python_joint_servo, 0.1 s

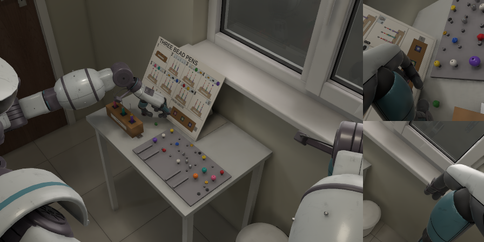R joints 63 103 -20 109 95 -64 16, 594 -582 1176, -1 0 -100, 100 0 -1, 119, tips 21 -14 152, 30 130 154, 6 130 155. L joints 70 38 -41 86 65 -61 -35, 834 207 773, 17 6 -98, -52 85 -4, 10, tips 24 -36 133, 26 -80 135, 8 -54 92. Torso joints 417. Base. Camera -16 -640 1823, 57 47 -67, 64 -77 0
right.servo_j([1.093, 1.795, -0.351, 1.909, 1.665, -1.123, 0.282])
right.gripper.move(0.119)
right.move_thumb(0.021, -0.014, 0.152)
right.move_index(0.030, 0.130, 0.154)
right.move_middle(0.006, 0.130, 0.155)
left.servo_j([1.227, 0.666, -0.714, 1.506, 1.138, -1.061, -0.618])
left.gripper.move(0.010)
left.move_thumb(0.024, -0.036, 0.133)
left.move_index(0.026, -0.080, 0.135)
left.move_middle(0.008, -0.054, 0.092)
torso.move(0.417)
base.move(0.000, 0.000, 0.000)

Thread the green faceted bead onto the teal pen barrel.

right.servo_j([1.092, 1.795, -0.351, 1.909, 1.664, -1.123, 0.282])
left.servo_j([1.198, 0.665, -0.718, 1.574, 0.938, -1.045, -0.373])
